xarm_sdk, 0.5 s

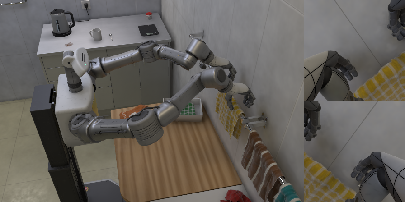R 769 -288 547, 17 -1 -98, 98 8 17, 51, tips 13 17 134, 25 84 135, 7 85 135, -11 85 131. L 769 -107 547, 17 0 -99, -98 9 -17, 51, tips 13 -17 134, 25 -84 136, 7 -85 135, -12 -86 132. Base. Camera 236 -1213 1400, 12 76 -63, 98 -18 -3
right.set_servo_cartesian([768.8, -288.0, 546.8, 170.1, 1.1, 94.5])
right.set_gripper_position(417)
right.move_thumb(13.1, 17.3, 134.1)
right.move_index(24.8, 84.2, 135.4)
right.move_middle(6.7, 84.6, 135.1)
right.move_ring(-11.2, 84.9, 131.2)
left.set_servo_cartesian([768.9, -106.6, 547.5, -170.3, 0.7, -95.3])
left.set_gripper_position(416)
left.move_thumb(13.1, -17.4, 134.2)
left.move_index(24.8, -84.3, 135.7)
left.move_middle(6.5, -84.5, 135.4)
left.move_ring(-11.6, -85.6, 131.7)
base.move(0.0, 0.0, 0.0)

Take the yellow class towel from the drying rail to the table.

right.set_servo_cartesian([773.8, -288.3, 517.4, 170.1, 1.1, 94.6])
right.set_gripper_position(418)
right.move_thumb(13.5, 17.0, 134.1)
right.move_index(24.8, 84.3, 135.4)
right.move_middle(6.7, 84.3, 135.0)
right.move_ring(-11.1, 85.1, 131.2)
left.set_servo_cartesian([774.1, -106.8, 518.1, -170.3, 0.7, -95.3])
left.set_gripper_position(417)
left.move_thumb(12.6, -17.3, 134.1)
left.move_middle(6.5, -84.3, 135.3)
left.move_ring(-11.6, -85.7, 131.7)
base.move(0.0, -0.1, 0.0)
